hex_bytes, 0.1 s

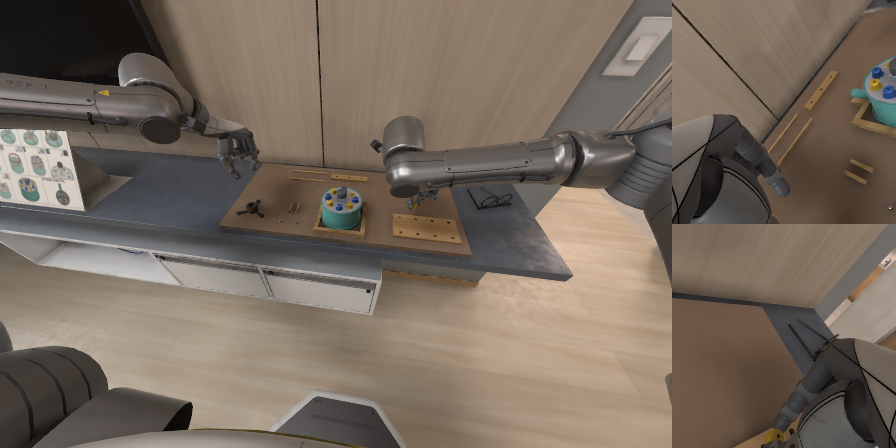R 219 398 474, 1 100 1, 88 -2 47, 3, tips 16 36 134, 17 62 136, 7 49 68, -11 46 61. L -232 312 502, 0 100 0, -56 0 -83, 19, tips 14 -26 134, 16 -75 135, 7 -47 80, -11 -43 72. Base. Head 9 45. Camera 481, 0 71 70, 100 0 0

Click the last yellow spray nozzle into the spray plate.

86975F7C88018008DCFFF800800800800800800800800800800800800800800800800800800D18800800800800800800800800800800800800800800800800800
